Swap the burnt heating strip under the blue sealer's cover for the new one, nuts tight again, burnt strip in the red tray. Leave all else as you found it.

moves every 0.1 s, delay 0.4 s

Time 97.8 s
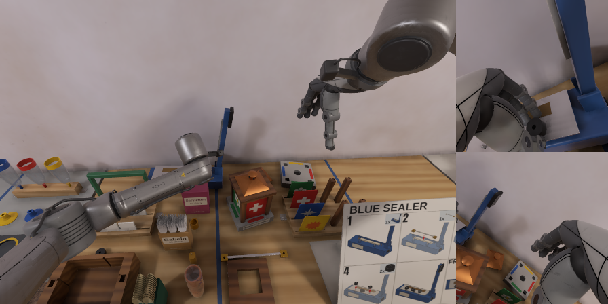C541 R548561350500600500489500599104t509490633i525612635m507613635r489613631e631538308 L469643394499600499512500401024t515469634i526428635m506430634r489456564e407599308 E494540

L498498500500551498500m500499501r500500505
L498497501500549499500m500499501r500500505
L499497501500549499500i500499500m500499500r500500504
L501497500499549499500r500500503
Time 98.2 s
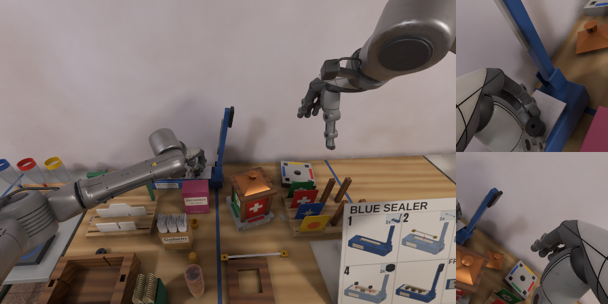C541 R548561350500600500489500599104t509490633i525612635m507613635r489613631e631538307 L469643394498600499438499422028t515471633i526427635m506427634r489456565e395586309 E494540

L502497498499543498500t501496500i500499500m500504500
L502496497499531498500t501493500i500499500m500507500
L500497498499504500500t502490500m500510500
L499498499500473501500t500500499m500500499
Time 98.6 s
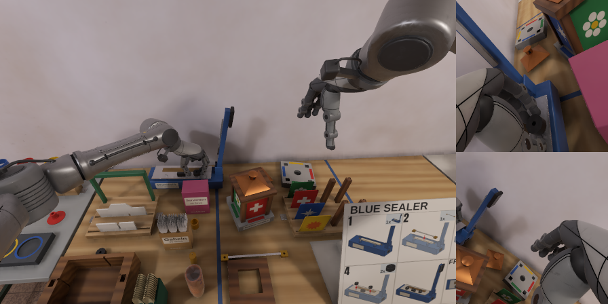C541 R548561350500600500489500599104t509490633i525612635m507613635r489613631e631538307 L468643395499600501401499490031t515472634i526425635m507426635r489456571e403577317 E494540

L497499498500455501500t501492497i499504499m500502498r500500498
L499499496500452499500t501485494i499508498m500506496r500500497
L501499496501453499500t501482494i499510498m500508497r500500497e479524479
L502499497501452499500t501485495m500509496r500500497e493539479
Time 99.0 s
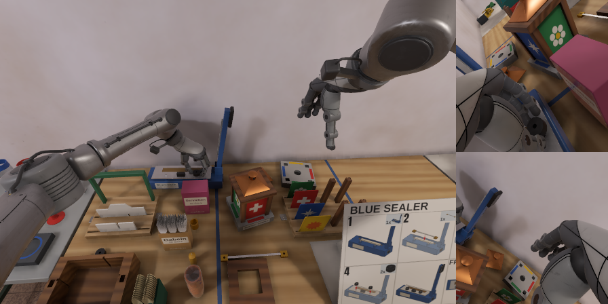C541 R548561350500600500489500599104t509490633i525612635m507613635r489613631e630538307 L468642394499600500401499489024t515468635i526424635m507431636r489456571e405577317 E494540

L502499498501449499500t501485495r500500497
L503499498502448500500t501484495m499509497r500500497
L503498499502447500500t501484495r500500497
L502499500501447500500t501483494r500499497
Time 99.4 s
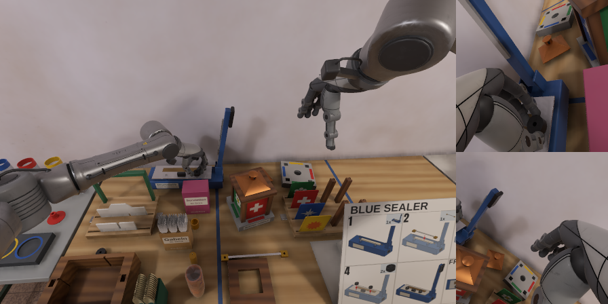C541 R548561350500600500489500599104t509490633i525612635m507613635r489613631e631538307 L468642394499600499431498428018t516464633i526428634m507431634r489456568e395585309 E494540

L502499500501446500500t501483494m500507497r500499497
L502499500501446501500t501482494e552513511
L501499501501451501500t501489497i499504499m500504499
L501498501501464501500t500498500i500501500m500501500r500500501
